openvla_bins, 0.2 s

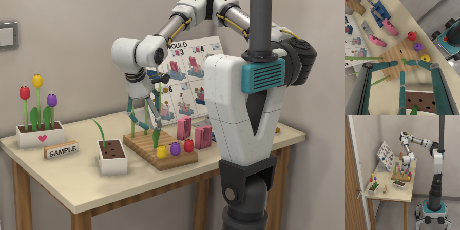R -59 31 1797, 23 70 67, -43 69 -58, 30, tips 0 -21 199, 18 11 199, -18 11 199. Camera 785, 4 -93 -36

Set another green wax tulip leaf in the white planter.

131 138 138 129 131 129 43 128 128 128 128 128 128 128 128 128
